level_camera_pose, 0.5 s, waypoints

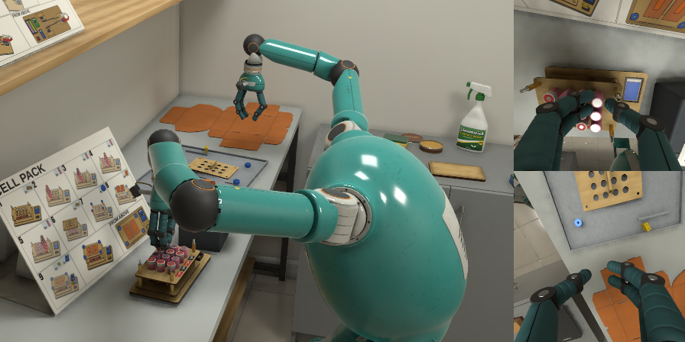R 15 705 2006, -1 100 0, -87 -1 49, 22, tips 0 -20 145, 12 19 147, -12 19 146. L -171 773 1288, 2 100 -8, 29 7 96, 14, tips 0 16 145, 12 -15 146, -12 -15 147. Base. Camera 858, 2 41 91, 100 -6 0
R504676751499600500413499549022t500500500i500500500m500500500 L457693572502600492529507596014t500500500i500500500m500500500 B500500500

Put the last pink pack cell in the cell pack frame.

R504676751498600500413499549023 L457690572502600492529507596015i500499500m500499500
